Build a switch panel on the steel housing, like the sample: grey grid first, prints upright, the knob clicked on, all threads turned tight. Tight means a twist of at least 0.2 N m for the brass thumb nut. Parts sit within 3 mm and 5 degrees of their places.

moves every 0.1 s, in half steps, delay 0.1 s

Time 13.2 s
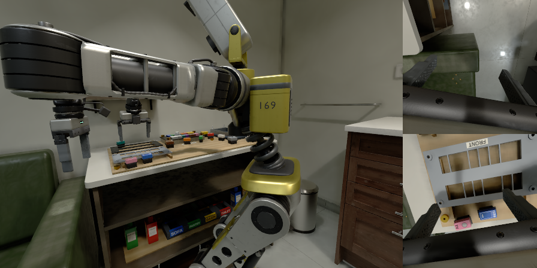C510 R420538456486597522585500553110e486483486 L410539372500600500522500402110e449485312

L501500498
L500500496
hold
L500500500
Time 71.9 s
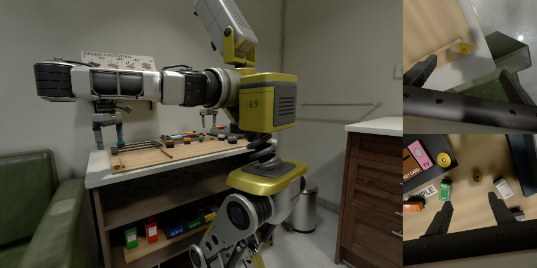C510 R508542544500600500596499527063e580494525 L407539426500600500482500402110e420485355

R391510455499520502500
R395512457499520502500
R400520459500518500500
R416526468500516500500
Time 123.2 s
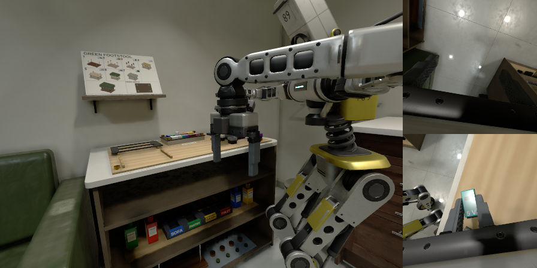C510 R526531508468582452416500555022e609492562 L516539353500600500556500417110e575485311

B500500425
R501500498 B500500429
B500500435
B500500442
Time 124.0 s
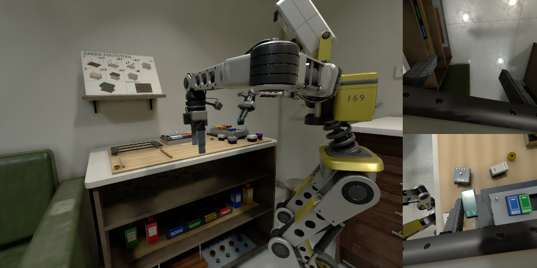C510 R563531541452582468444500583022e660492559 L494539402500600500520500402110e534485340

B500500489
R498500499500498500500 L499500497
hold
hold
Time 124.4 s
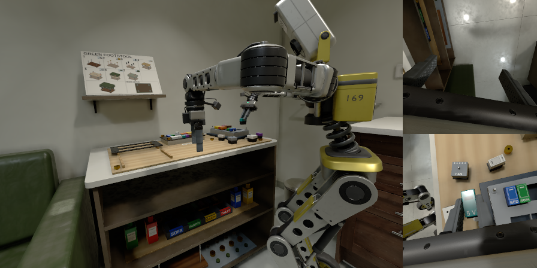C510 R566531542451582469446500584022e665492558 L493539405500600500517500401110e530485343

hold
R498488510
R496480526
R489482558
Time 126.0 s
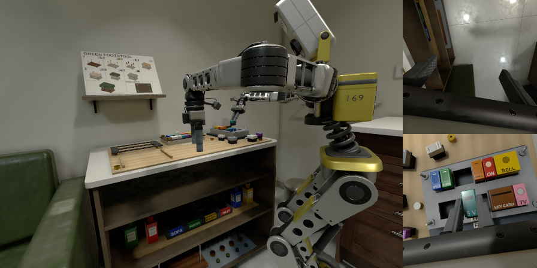C510 R557538587452582469446500584022e641497560 L493539405500600500517500401110e530485343

hold
R500508500e500512500 Le499512502
R498516499
R497522501
R497526501
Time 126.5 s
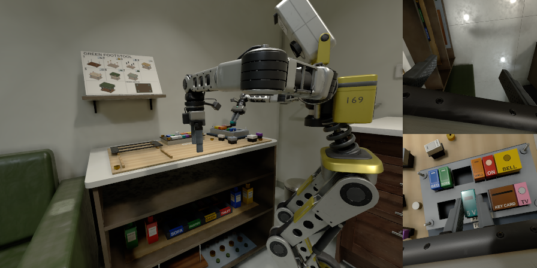C510 R557540587452582469446500584022e641499560 L493539405500600500517500401110e530486343

R500530500
R500526500
R500524500
R500524500
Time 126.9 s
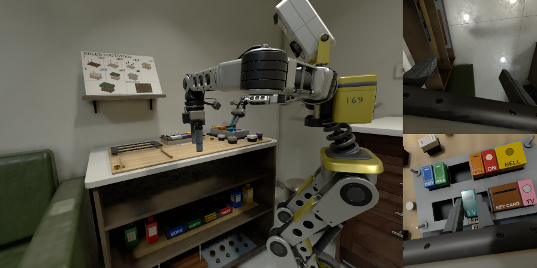C510 R557546587452582469446500584022e641501560 L493539405500600500517500401110e530486343

R500520500
R500514500
R500506500
R500504500
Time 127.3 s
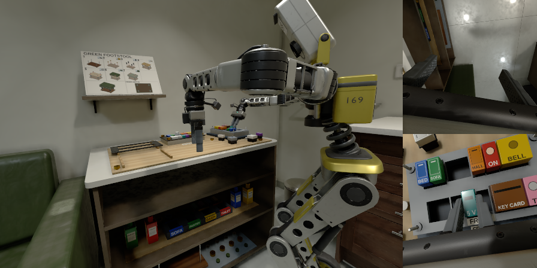C510 R557550587452582469446500584022e640502560 L493539405500600500517500401110e530486343

hold
hold
R500500500
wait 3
R500500500500500500510
hold
hold
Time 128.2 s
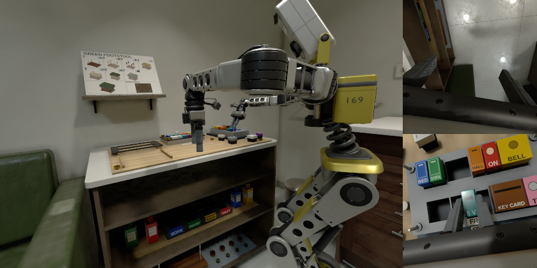C510 R557550587452582469446500584032e640502560 L493539405500600500517500401110e530486343

hold
R500498500
R500490500
R501478498
R502462496502504501500
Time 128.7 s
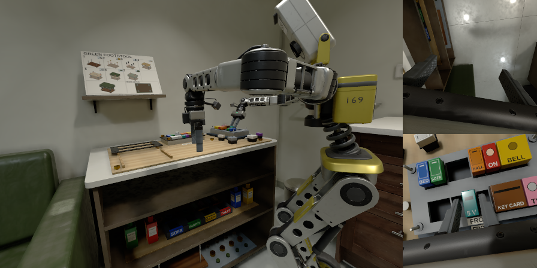C510 R557548587452582469446500584032e640502560 L493539405500600500517500401110e530486343

R503454486502512496500
R513462464505530489500
R518474445508544481531
R526484431507554479500
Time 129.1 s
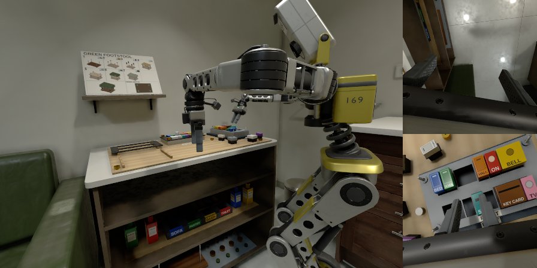C510 R559540582453586479460500592032e647498560 L493539405500600500517500401110e530486343

R529494419505562476500
R533500410502568473500
R535500404497572471500
R537506400493576469500
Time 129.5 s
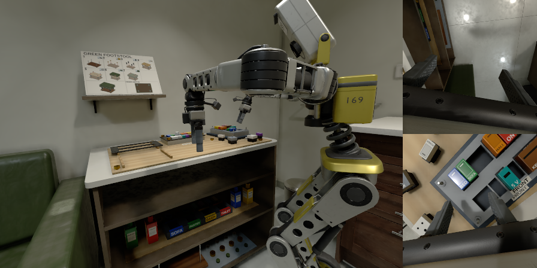C510 R564539567463593500499500600063e656494560 L493539405500600500517500401110e530486343

R538514397489578469500
R540524393486578471500
R538534392481574473500e449504503
R533540403481564477500e459510500
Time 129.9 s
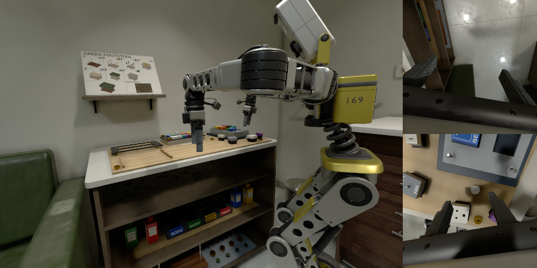C510 R574542542489599508559500581063e649495561 L493539405500600500517500401110e530486343

R522538436486546486500
R513532464490526492500
R506520485
hold
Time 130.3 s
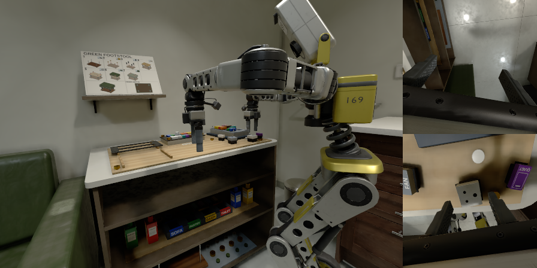C510 R578549530500600501579500561063e643497560 L493539405500600500517500401110e530486343

hold
R500512500
R499526502500502500500
R499534502
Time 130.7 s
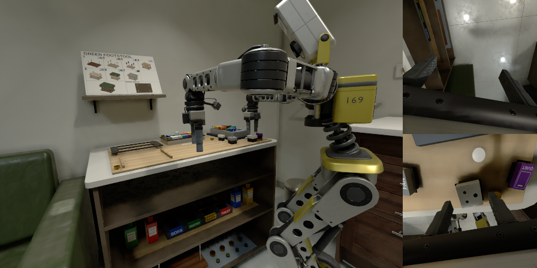C510 R578552530500600500579500561063e643498560 L493539405500600500517500401110e530486343

R500532500
R500526500
R500518500
hold
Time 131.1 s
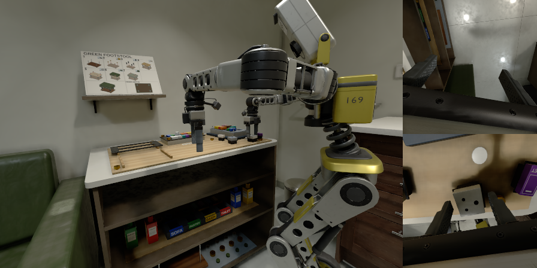C510 R578558530500600500580500560063e643500560 L493539405500600500517500401110e530486343

R500502500
hold
R500500500500500500460
R500500500500500500460
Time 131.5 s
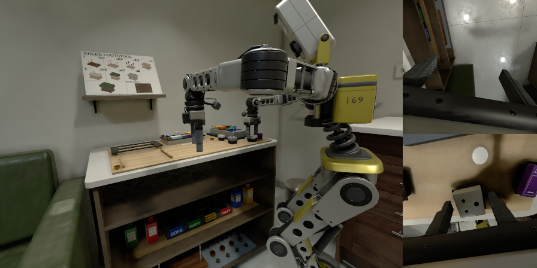C510 R578559530500600500580500560060e643501560 L493539405500600500517500401110e530486343

R500500500500500500460
R500500500500500500490
R500500500500500500490
R500500500500500500490
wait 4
R500490500
R499478502500496500500
R497458514500476500500
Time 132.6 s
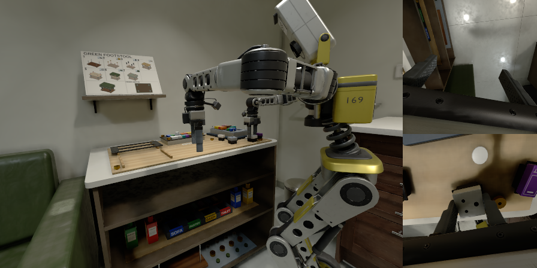C510 R578558530500600500580500560043e643500560 L493539405500600500517500401110e530486343

R494444526500452500500
R490446535500434500500
R490458539500422500500
R489466543500416500500
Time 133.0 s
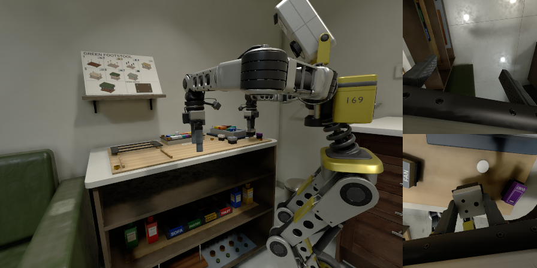C510 R577548534500600500557500582043e644497561 L493539405500600500517500401110e530486343

R489468543500414500500
R489468543500414500500e497480501
R489466543500414500500e497482501
R489468543502414501500
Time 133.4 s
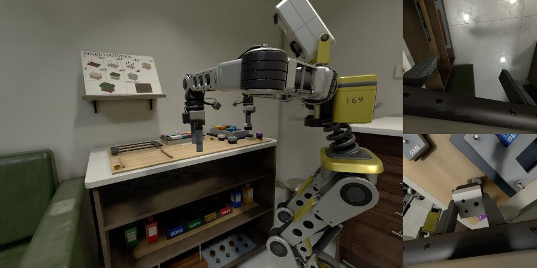C510 R574541544500600500498500600043e644494561 L493539405500600500517500401110e530486343

R488470540500414500500
R489476543500414500500
R489482543500414500500
R489490543502414501500
